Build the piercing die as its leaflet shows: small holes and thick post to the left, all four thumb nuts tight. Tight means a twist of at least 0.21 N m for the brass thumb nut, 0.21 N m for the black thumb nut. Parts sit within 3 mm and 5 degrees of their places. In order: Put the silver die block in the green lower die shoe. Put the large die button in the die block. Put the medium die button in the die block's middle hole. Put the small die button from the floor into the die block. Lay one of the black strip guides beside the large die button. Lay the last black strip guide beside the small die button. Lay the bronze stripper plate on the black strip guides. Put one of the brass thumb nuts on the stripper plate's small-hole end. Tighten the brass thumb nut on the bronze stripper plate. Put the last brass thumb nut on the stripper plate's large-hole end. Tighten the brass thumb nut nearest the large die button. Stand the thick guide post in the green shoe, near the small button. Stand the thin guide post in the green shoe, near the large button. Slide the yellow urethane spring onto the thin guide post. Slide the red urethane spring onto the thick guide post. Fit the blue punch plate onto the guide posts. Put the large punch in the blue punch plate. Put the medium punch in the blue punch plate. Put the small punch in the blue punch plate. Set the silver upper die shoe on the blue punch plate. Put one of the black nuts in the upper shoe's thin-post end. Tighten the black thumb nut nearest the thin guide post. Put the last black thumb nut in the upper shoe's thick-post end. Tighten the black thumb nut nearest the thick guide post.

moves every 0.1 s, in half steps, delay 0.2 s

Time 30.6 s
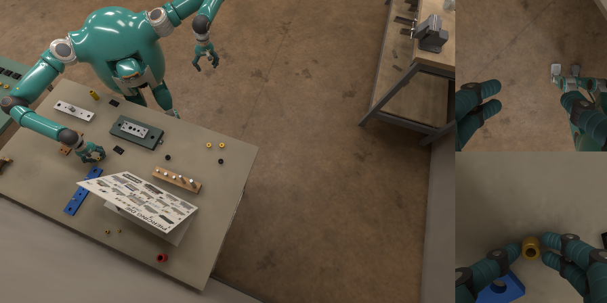C567 R331782362499600500579501561020t500481646i512518647m488518647e266715398 L474732466500600500408500461061t500540645i512461646m488461646e491677538

Rt500505500i500495500m500494500
Rt500500499i500495500m500499500
Rt500500499i500495500
Rt500504498i500499499m500495498
Rt500509497i500498498m500493497
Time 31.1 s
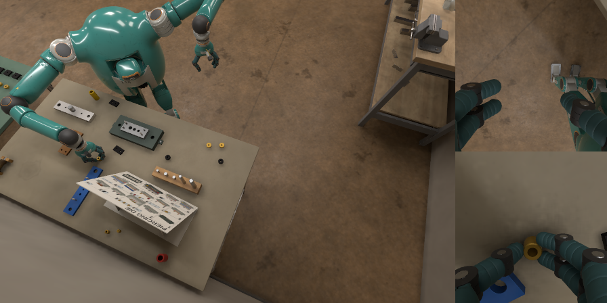C567 R331782362499600500579501561012t500484646i512513647m488514648e266715398 L474732466500600500408500462061t500540645i512461646m488461646e491677538

Rt500509498m500493498
Ri500497499
hold
Rt500506498
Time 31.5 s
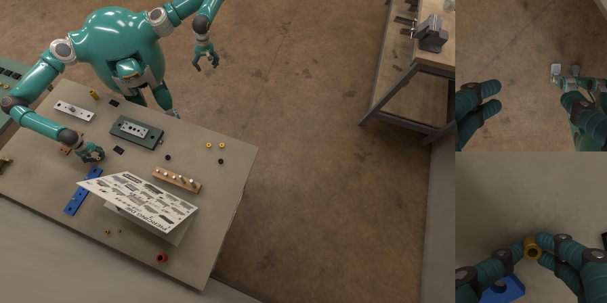C567 R331782362499600500579501561010t500485645i512512646m488513647e266715398 L474732466500600500408500462061t500540645i512461646m488461646e491677538

Rm500492497
hold
Rt500507497i500496498
R500492500
R500482500
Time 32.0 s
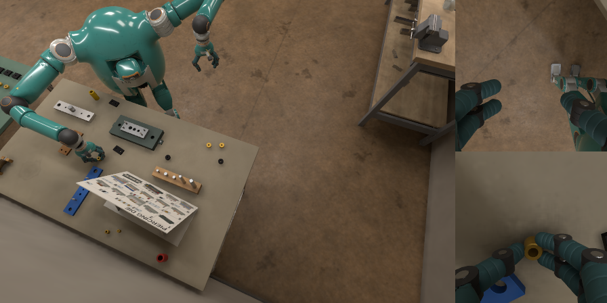C567 R331782362499600500579501561010t500486646i512512646m488514647e266715398 L474732466500600500408500462061t500540645i512461646m488461646e491677538

R503468503m500492497
R509456510500498500500
R524442525500492500500
R541438543503488499500
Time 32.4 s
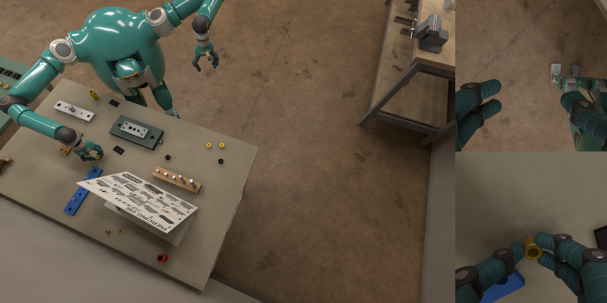C567 R331778363499600500579501561010t500486646i512512646m488514647e266713398 L474732466500600500408500462061t500540645i512461646m488461646e491677538

R555446557503486499500
R561460564501484498500
R563474567501484498500
R566482570503482499500
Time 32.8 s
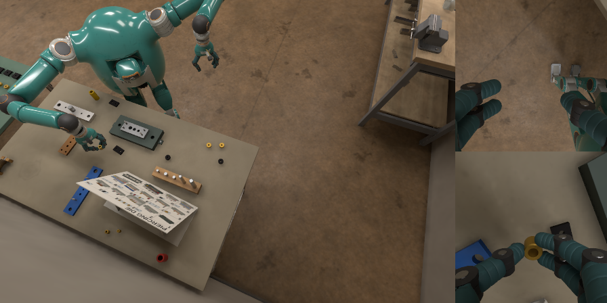C567 R341765373500600500573500568010t500486646i512512646m488514647e269710396 L474732466500600500408500461061t500540645i512461646m488461646e491677538

R566490570503482499500
R566498570503482499500
R566506570503482499500
R563514567503484499500
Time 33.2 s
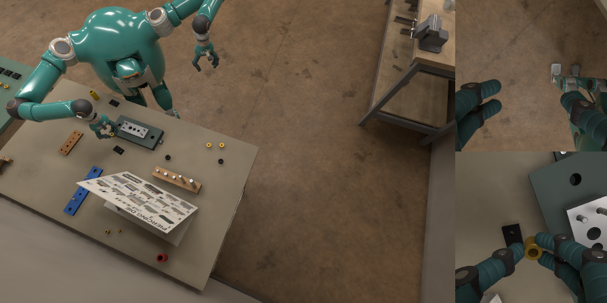C567 R354761386501600501565499576010t500486646i512512646m488514647e279711391 L474732466500600500408500461061t500540645i512461646m488461646e491677538

R550524553503488497500
R532528533503490499500
R515520517
hold
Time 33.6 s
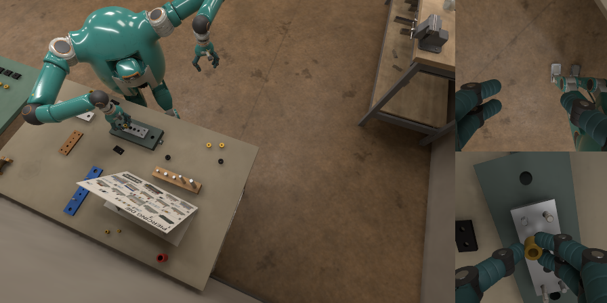C567 R368765401502600503555497584010t500486646i512512646m488514647e292716387 L474732466500600500408500462061t500540645i512461646m488461646e491677538

R500500500501500498500t500508497i500496499m500491496
hold
R500500500498500499500
R500506500495500496500m500491497
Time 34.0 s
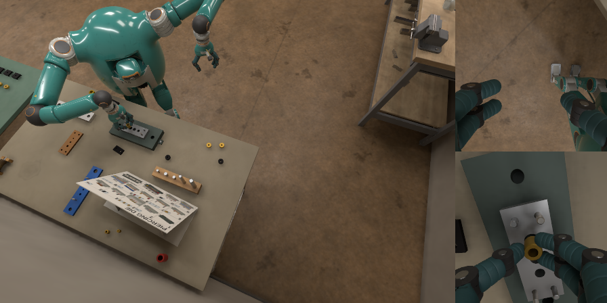C567 R369767403502600503553496585010t500486646i512512646m488513647e295718387 L474732466500600500408500462061t500540645i512461646m488461646e491677538

R500510500491500494500
R499508502493500495500
hold
hold
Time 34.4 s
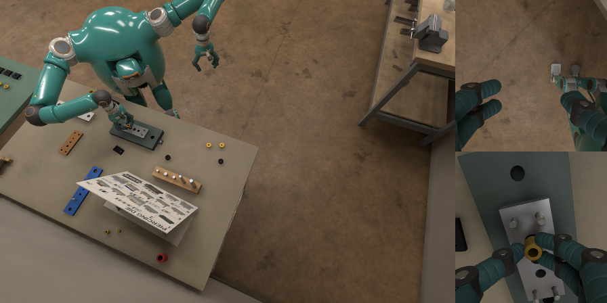C567 R369768403505600499553498585010t500486646i512512646m488514647e293719387 L474732466500600500408500461061t500540645i512461646m488461646e491677538

hold
R501500498
R501502498501500503500
R501504498
R501506498
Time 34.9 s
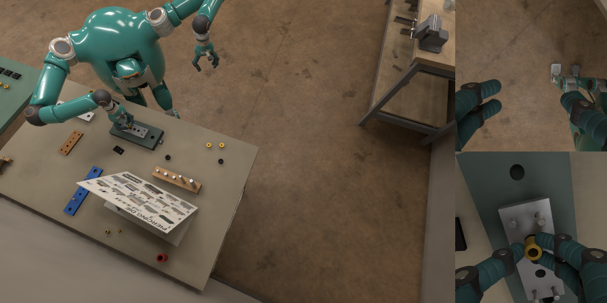C567 R369768402505600499553498585010t500486646i512512646m488514647e293719387 L474732466500600500408500461061t500540645i512461646m488461646e491677538

R500508500e500496500
R500510500
R500506500
R500504500
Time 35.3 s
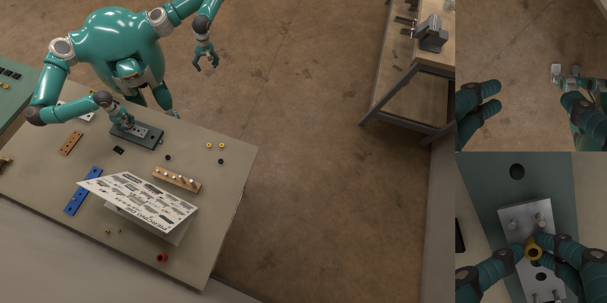C567 R369770402504600499553499585010t500486646i512512646m488514647e294719387 L474732466500600500408500461061t500540645i512461646m488461646e491677538

hold
hold
Rt500506498i500497499m500493498
Rt500502499i500499499m500498499
Rt500499500i500501500m500501500
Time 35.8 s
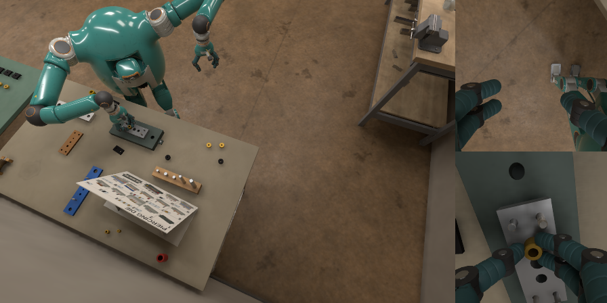C567 R369770402504600499553498585010t500486646i512512646m488514647e293719387 L474732466500600500408500462061t500540645i512461646m488461646e491677538

Rt500498500i500502500m500502500
Rt500497500i500503500m500503500
Rt500496500i500505500m500504500
Rt500496500i500505500m500504499
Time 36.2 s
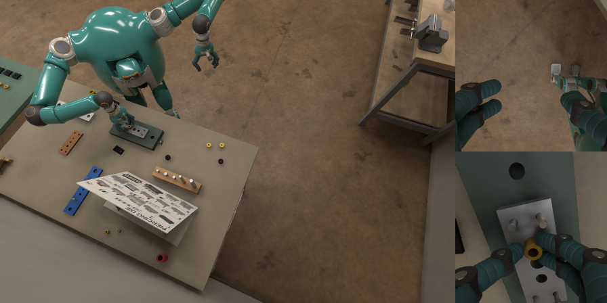C567 R369770402504600499553498585013t500484646i512513646m488515648e293719387 L474732466500600500408500462061t500540645i512461646m488461646e491677538

Rt500498500m500502499
hold
hold
hold
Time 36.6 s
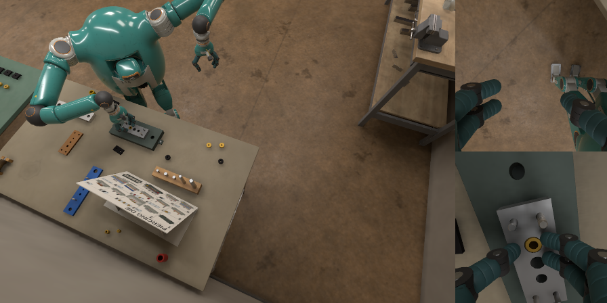C567 R369770402504600499553498585021t500480646i512518646m488519647e293719387 L474732466500600500408500461061t500540645i512461646m488461646e491677538

R500494500
R500488500
R500478500
R500474500
R500482500
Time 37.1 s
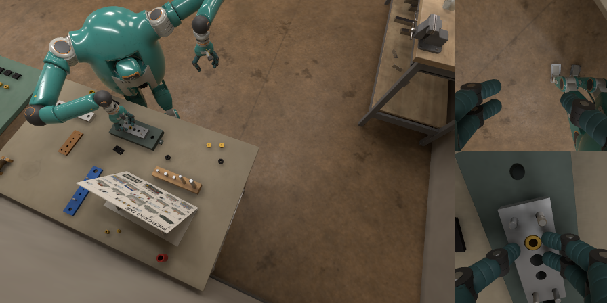C567 R369769402504600499553498585022t500480646i512519646m488519647e294718387 L474732466500600500408500461061t500540645i512461646m488461646e491677538

R500494500
hold
hold
R490482498 L510492480500488500500t500492500i500508500m500508500
R476464497 L523482455500474500500t500488500i500512500m500512500
